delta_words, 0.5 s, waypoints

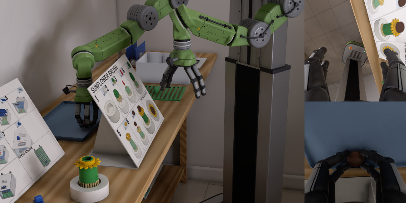R -267 732 1789, 0 100 0, 26 0 97, 21, tips 18 -19 146, 18 19 146, -18 19 146, -18 -19 146. L 89 576 1688, 0 100 0, -81 0 59, 126, tips 18 74 147, 18 -74 147, -18 -74 147, -18 74 147. Base. Camera 757, -1 34 94, 100 3 0

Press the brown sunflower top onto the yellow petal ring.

R left 5 up 37 close 20t500520492i500474488m500471486r500528487 L right 0 B500500500
